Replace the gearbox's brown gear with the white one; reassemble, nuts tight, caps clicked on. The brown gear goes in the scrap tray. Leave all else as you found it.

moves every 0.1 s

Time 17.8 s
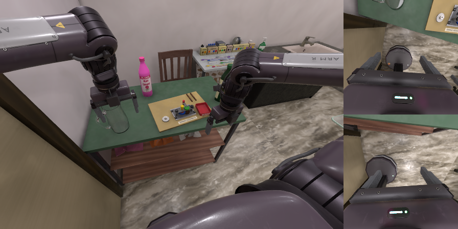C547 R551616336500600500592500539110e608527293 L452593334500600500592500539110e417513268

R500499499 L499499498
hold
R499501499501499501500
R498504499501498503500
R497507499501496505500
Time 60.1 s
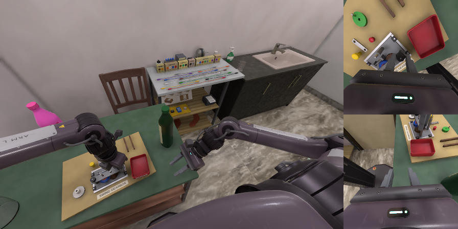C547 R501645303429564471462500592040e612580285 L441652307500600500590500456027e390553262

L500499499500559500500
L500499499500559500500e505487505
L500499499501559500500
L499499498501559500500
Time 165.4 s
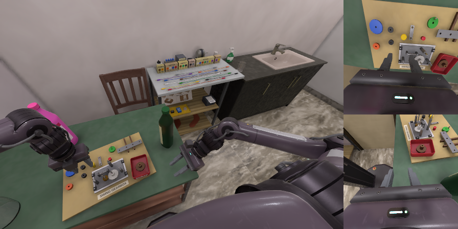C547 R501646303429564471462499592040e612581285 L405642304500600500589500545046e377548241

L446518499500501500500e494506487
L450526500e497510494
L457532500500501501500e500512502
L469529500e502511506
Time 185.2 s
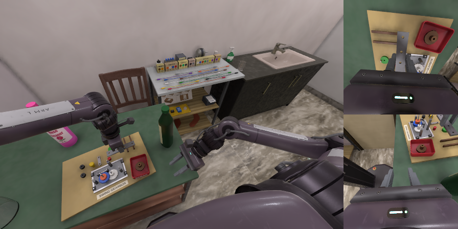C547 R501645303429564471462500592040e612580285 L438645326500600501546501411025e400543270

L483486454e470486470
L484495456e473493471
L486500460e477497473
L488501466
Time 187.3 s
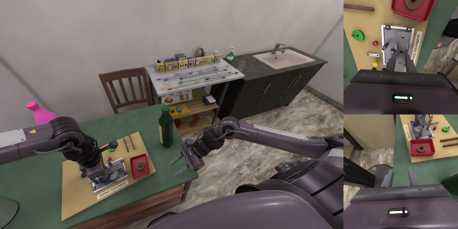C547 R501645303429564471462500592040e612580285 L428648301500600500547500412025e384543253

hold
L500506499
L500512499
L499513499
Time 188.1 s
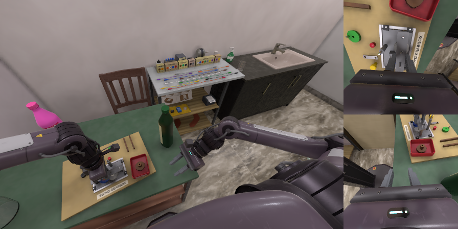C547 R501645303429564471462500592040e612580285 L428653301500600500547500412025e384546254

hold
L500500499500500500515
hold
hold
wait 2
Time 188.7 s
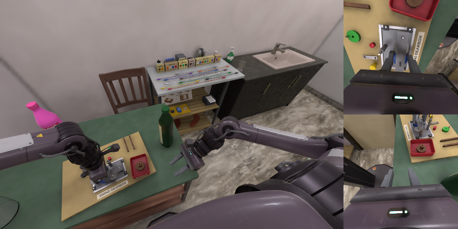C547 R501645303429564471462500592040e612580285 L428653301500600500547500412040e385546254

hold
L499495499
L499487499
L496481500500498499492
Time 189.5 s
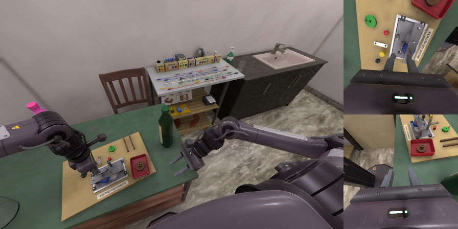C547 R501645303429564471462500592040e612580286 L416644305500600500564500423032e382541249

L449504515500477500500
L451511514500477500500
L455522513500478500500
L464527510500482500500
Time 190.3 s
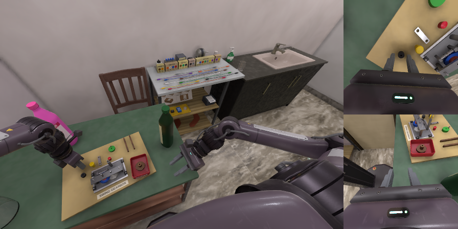C547 R501645303429564471462500592040e613580285 L391659313500600500590500457032e381551249

L500502499500500500500
hold
hold
hold
hold
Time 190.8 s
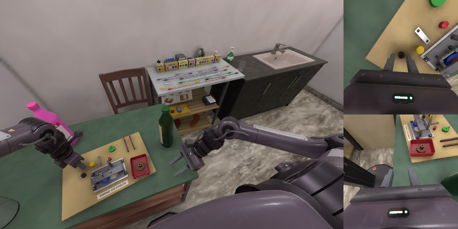C547 R501645303429564471462500592040e612580285 L391659313500600500590500457032e381551249

L502504499
L502508499
L501509499
L500506499500500500477
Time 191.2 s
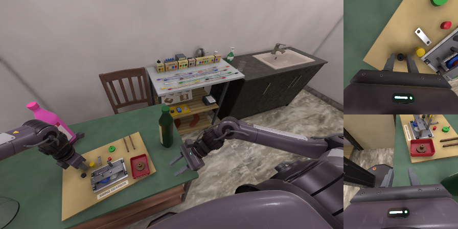C547 R501645303429564471462500592040e612580285 L392662313500600500590500457032e382553250

L500503499
hold
hold
hold
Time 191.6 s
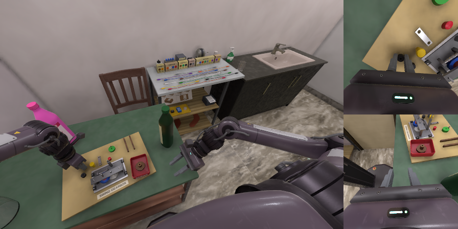C547 R501645303429564471462500592040e612580285 L392663313500600500590500457018e382553251

hold
L501498498500499500500
L505491496500496500500
L510482492501492500500
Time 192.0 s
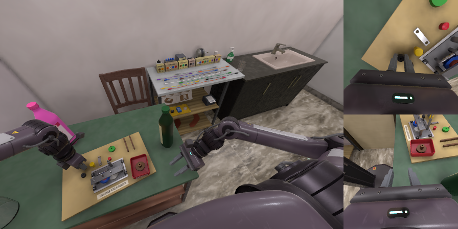C547 R501645303429564471462500592040e613580285 L393660312500600500592500461018e381553250

L518470485500486500500
L527462479500481500500e492485483
L534466475500477500500e493488484
L536477473499476500500e494495487
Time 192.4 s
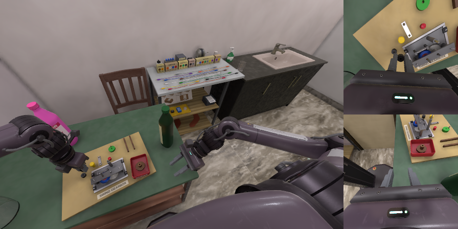C547 R501645303429564471462500592040e612580286 L405646303500600501599500490018e377547242

L532489475499476499500e497499493
L527497480500478499500e498503496
L519500485500484499500e501504501
L512501490499490500500
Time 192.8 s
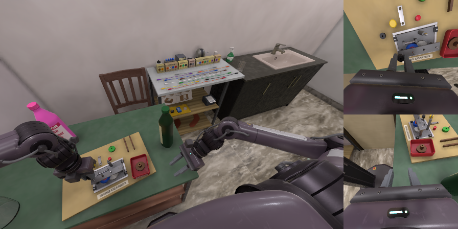C547 R501646303429564471462500592040e612581286 L416645295500600500598500518018e376549239

L505503495500495500500
L502505498
L500505499
L500503499
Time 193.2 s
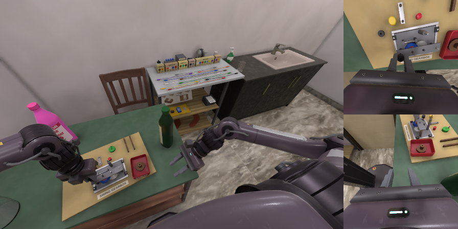C547 R501646303429564471462500592040e612581285 L417648294500600500598500521018e376550240

L500501499
hold
hold
L500501499
L500502499
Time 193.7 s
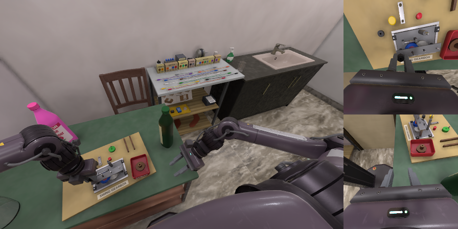C547 R501646303429564471462500592040e612581285 L417648294500600500598500521018e376550240

L500503499
L500503499
L500503499
L500503499
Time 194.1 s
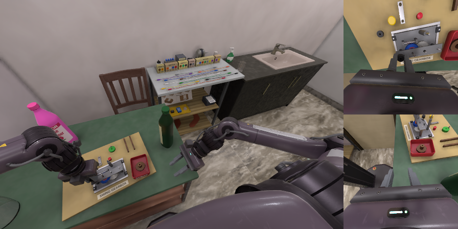C547 R501646303429564471462500592040e612581285 L417650294500600500598500521018e376551240

L500502499
hold
hold
L500502499500498500500
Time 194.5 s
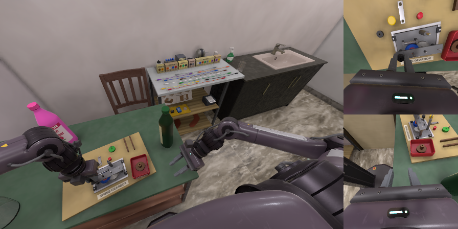C547 R501646303429564471462500592040e612581285 L417650295500600500598500521018e376551240

L500505499500501500500
L500504499500523500500
L500501498500546500500
L500501498500557500500e502492504
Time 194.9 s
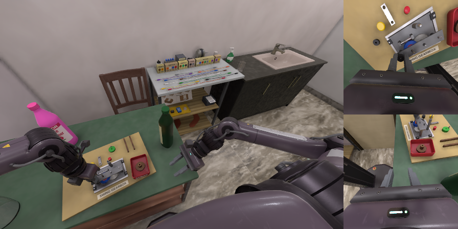C547 R501646303429564471462500592040e612581285 L416651295500600500597500477018e377551241

L500501498500559500500
L500501498500559500500e502490504
L500501499500558500500
L499501499500559500500
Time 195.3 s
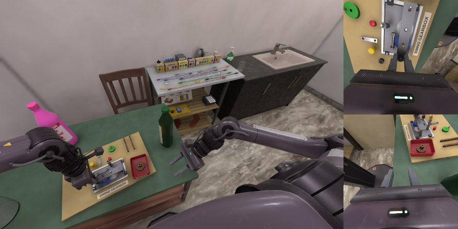C547 R501645303429564471462500592040e612580286 L417651295500600500544500410018e378546243

L499501499501559500500
L499501499501559500500
L499501499500558500500e501500502
L499501499501558500500e500505500
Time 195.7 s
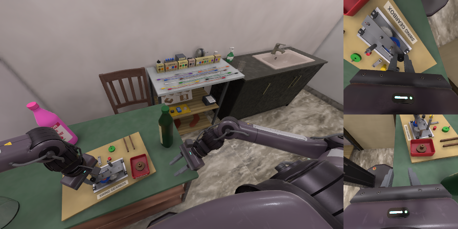C547 R501645303429564471462500592040e612580286 L416651295500600500458500409018e378544244

L499501499501559500500
L499501499501559500500e500502500
L499501499501559500500
L500501500501558500500
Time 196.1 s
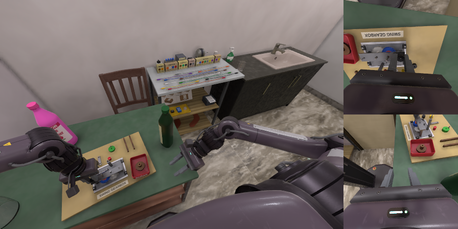C547 R501645303429564471462500592040e612580286 L416651294500600500403500476018e378544243

L500501500501558500500e499503499
L500501500501559500500
L500501500500559500500e500502501
L500501500500559500500
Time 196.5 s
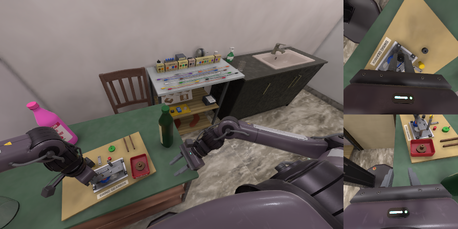C547 R501645303429564471462500592040e612580286 L416651295500600500420500560018e378544244

L500501499501558500500
L500501499500558500500e498504498
L500501499500559500500
L500501499500559500500
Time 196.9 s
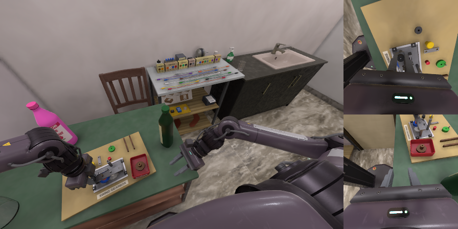C547 R501645303429564471462500592040e612580286 L416651295500600500495500600018e378544243

L501501499500556500500
L501501499500541500500
L500501499500525500510
L500501499500512500509
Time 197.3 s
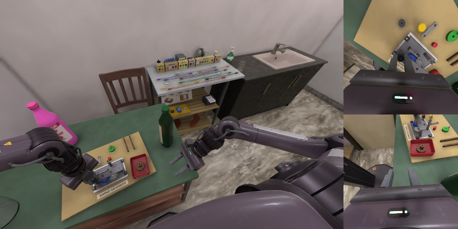C547 R501645303429564471462500592040e612580286 L416651295500600500547500588018e379541244

hold
hold
hold
L500500499
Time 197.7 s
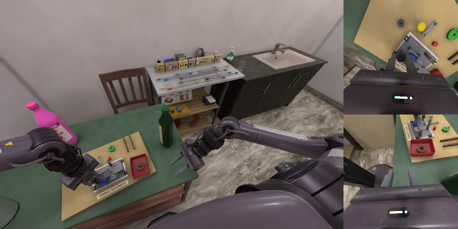C547 R501645303429564471462500592040e612580285 L416651294500600500548500588027e379541244

hold
hold
L500499499500475500500
L500499499500450499500e498507498
L500500499501442499500
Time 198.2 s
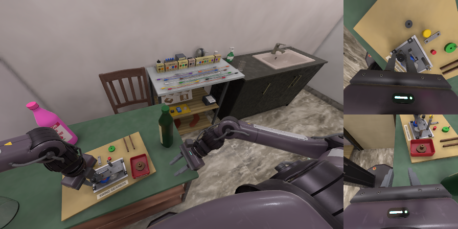C547 R501645303429564471462500592040e612580286 L416651294500600500513500599027e379543244

L500500499500441500500
L500500499500441500500
L500499499500441500500
L500499499500441500500e500507500
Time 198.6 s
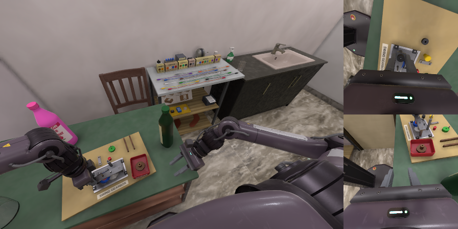C547 R501645303429564471462500592040e612580285 L416651294500600500431500572027e377548241

L500500499500441500500
L501499500500441500500
L500500499500441500500
L500500499500441500500e499508499
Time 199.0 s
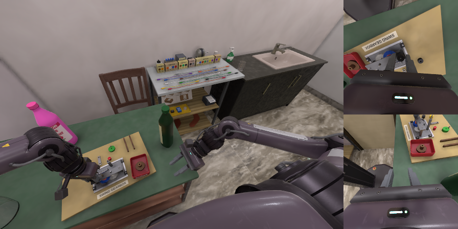C547 R501645303429564471462500592040e612580286 L417651295500600500400500490027e377552240

L500500498500441500500
L500499499500441500500
L500499499500441500500e500505500
L500499499500441500500
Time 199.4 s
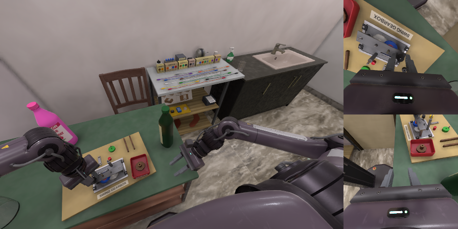C547 R501645303429564471462500592040e612580286 L416651294500600500446500416027e376555239

L500500499500441500500
L500500499500441500500
L500499499500441500500
L500499499500441500500e501497503
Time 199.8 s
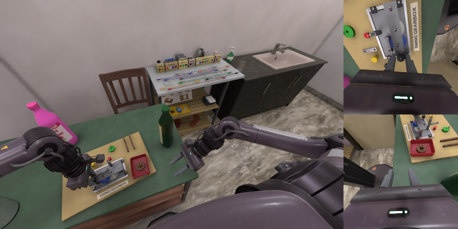C547 R501645303429564471462500592040e612580286 L417651295500600500532500405027e376558238

L500500499500441500500
L500499500500442500500e501501502
L500500499500442500500e500499501
L500500499500441500500e501498503
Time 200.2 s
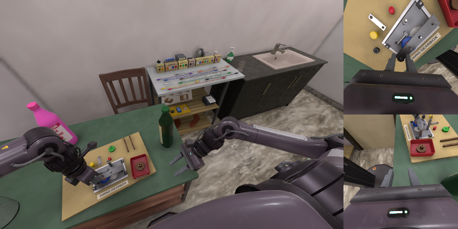C547 R501645303429564471462500592040e612580285 L416651295500600500594500465027e376557239

L500500498500441500500
L500499499500441500500e499504498
L500499499500444499500
L500499499500458499500
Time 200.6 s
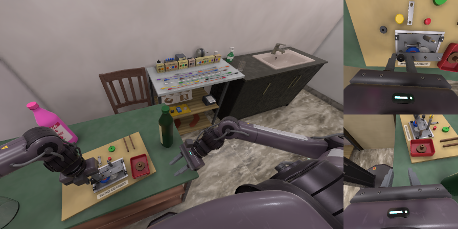C547 R501645303429564471462500592040e612580286 L416651295500600500587500550027e376559238

L500500499500475500483
L500500499500489500500
L501500499500497500500
L500499499
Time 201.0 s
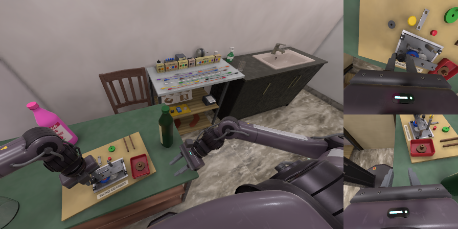C547 R501645303429564471462500592040e612580286 L416651295500600500572500569027e376560238

hold
hold
hold
hold
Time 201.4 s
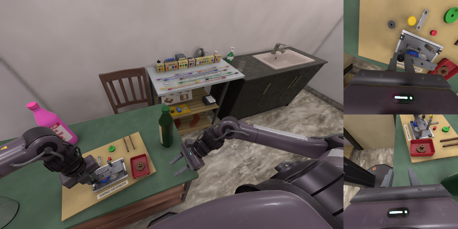C547 R501645303429564471462500592040e612580286 L416651295500600500573500569019e376560238

hold
hold
L500500499500525500500e500495502
L500500499500550500500
L500500499500558500500
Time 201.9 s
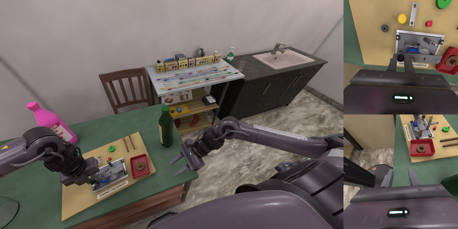C547 R501645303429564471462500592040e612580286 L416651295500600500593500538019e376558238

L500500499501559500500e501494503
L500500499501559500500
L500500499500559500500
L500500499500559500500e501490504
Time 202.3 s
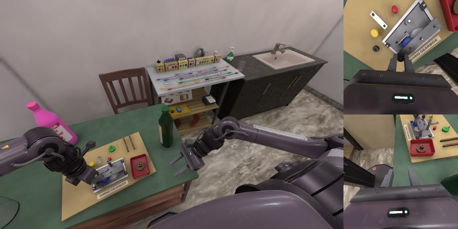C547 R501645303429564471462500592040e612580286 L416651295500600500587500451019e376556239

L500500499501559500500
L500500499501559500500
L500500499500559500500
L499500499500559500500e502490505
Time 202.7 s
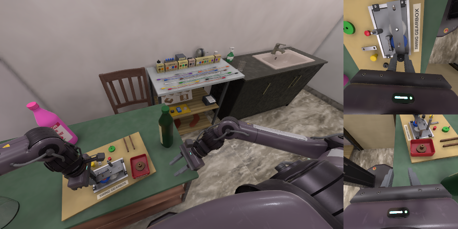C547 R501645303429564471462500592040e612580286 L417651295500600500516500401019e376552241

L499500499501559500500
L500500499501559500500
L500500499500559500500
L500500499500559500500e502490504
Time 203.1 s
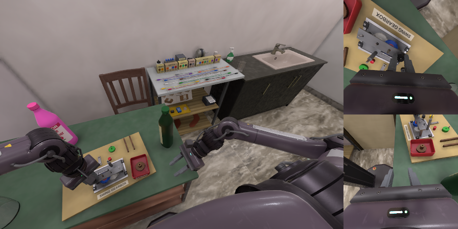C547 R501646303429564471462500592040e612581285 L417652294500600500433500426019e377549242

L500500499501559500500
L500500499500559500500
L500500499500559500500
L500500499501559500500e501498501
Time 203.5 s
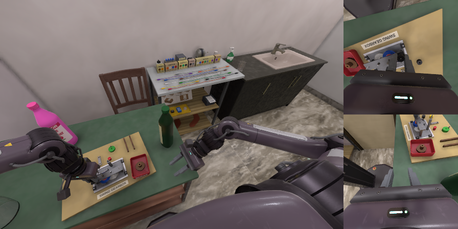C547 R501645303429564471462500592040e612580286 L416651294500600500400500506019e378545243

L500500499500559500500
L500500499500559500500e501501502
L500500499500559500500
L500500499500559500500e501499502
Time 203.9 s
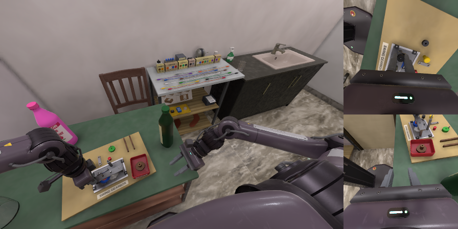C547 R501645303429564471462500592040e612580286 L417651294500600500443500582019e378544243

L500500499500559500500e500502501
L500500499500559500500
L500500499500556500500
L500500499500541500500
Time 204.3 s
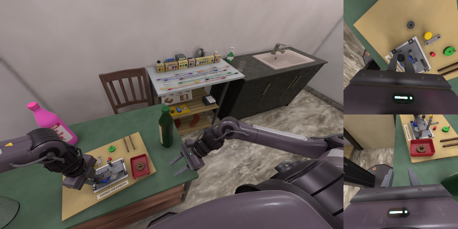C547 R501645303429564471462500592040e612580286 L416652295500600500526500596019e379543244

L500500499500525500510
L500500499500512500508
hold
hold
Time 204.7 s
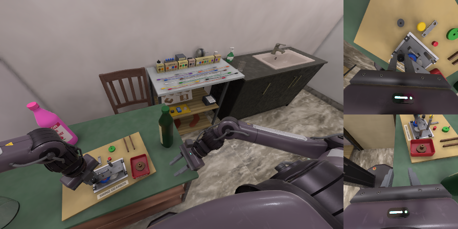C547 R501645303429564471462500592040e612580285 L416652295500600500548500588020e379542244

hold
L500499499
hold
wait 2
L500499499500475500500
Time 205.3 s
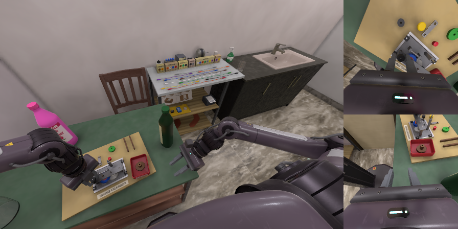C547 R501645303429564471462500592040e612580285 L416652294500600500548500588027e379542244

L500500499500450500500
L500500499500442500500
L500499499500441500500
L500499499501441500500
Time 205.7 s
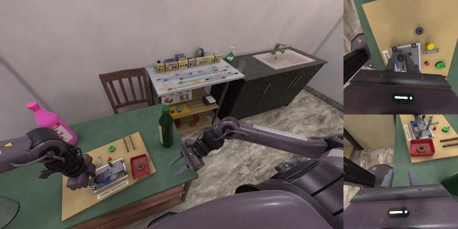C547 R501645303429564471462500592040e612580285 L417651294500600500469500595027e378547242

L500500499501441500500e499507498
L500500499500441500500
L500499500500441500500
L500499499500441500500
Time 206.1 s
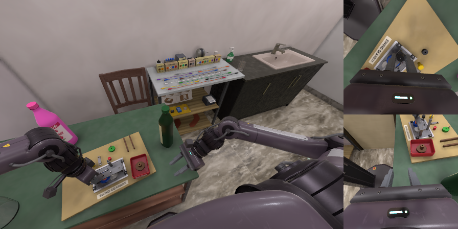C547 R501645303429564471462500592040e612580286 L416651295500600500406500535027e377550241

L500500499500441500500
L500500499500441500500e499506499
L500500499500441500500
L500499499500441500500
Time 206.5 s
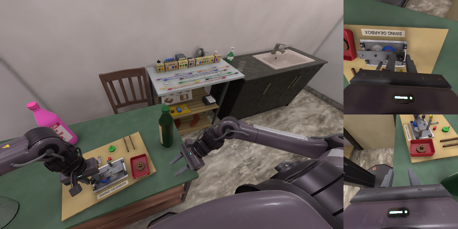C547 R501645303429564471462500592040e612580286 L417651295500600500415500448027e376554240

L500499499500441500500
L500499499501441500500e500505499
L500500499500441500500
L500500499500441500500
